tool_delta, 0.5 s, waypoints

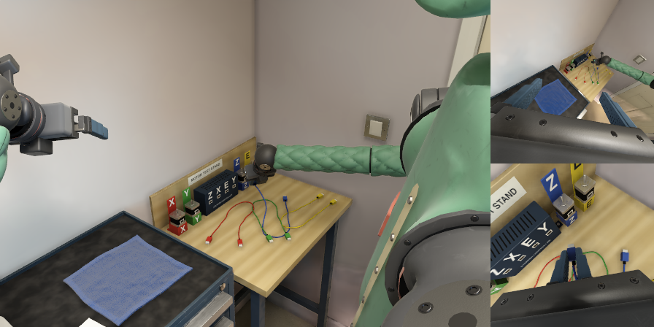R 25 781 1332, -21 80 57, 94 0 35, 14. L -311 278 637, 8 57 82, 99 -11 -2, 110. Base. Camera 887, -1 47 88, 100 1 0

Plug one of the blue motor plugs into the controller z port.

R449381486528504467486 L500500500500500500500 B500500500
